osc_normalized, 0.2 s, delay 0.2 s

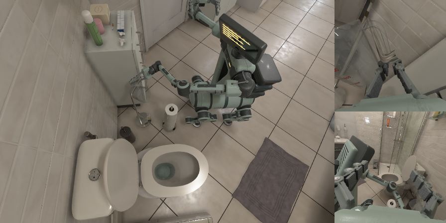R 319 -83 1039, 8 99 -7, 100 -8 -4, 116. L 762 -15 572, 84 53 -10, 40 -48 78, 9. Camera 575 661 1518, -6 -41 -91, -100 7 3

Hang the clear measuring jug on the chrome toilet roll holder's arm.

[0.000, 0.000, 0.000, 0.000, 0.000, 0.000, -1.00, 0.000, 0.000, -0.006, -0.004, -0.003, 0.000, 0.52]
